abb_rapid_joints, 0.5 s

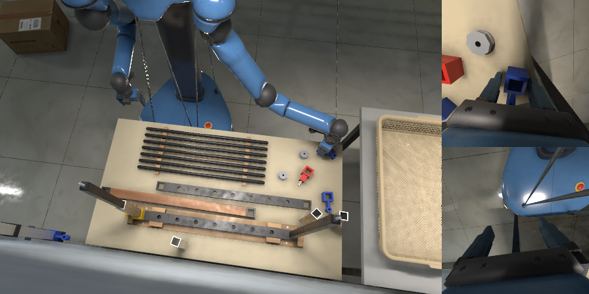R joints -5 -47 135 0 -92 0, 141 -210 587, -7 0 -100, -8 100 0, 94. L joints 69 32 66 1 -95 -9, 280 733 631, 3 4 -100, -87 49 0, 55. Torso joints 470. Base. Camera 816 352 2010, -33 -6 -94, -14 99 -2
T_ROB_R: MoveAbsJ [-4.5,-47.0,134.8,0.3,-91.6,0.1], vmax, fine, tool0;
T_ROB_R: g_MoveTo 94.0;
T_ROB_L: MoveAbsJ [69.2,32.4,65.5,0.7,-95.5,-8.7], vmax, fine, tool0;
T_ROB_L: g_MoveTo 55.2;
Set_torso [470.0];
Set_base [0.0,0.0,0.0];

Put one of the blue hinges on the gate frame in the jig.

T_ROB_L: MoveAbsJ [70.6,19.1,83.3,4.2,-80.7,-10.2], vmax, fine, tool0;
Set_base [0.0,0.1,0.0];
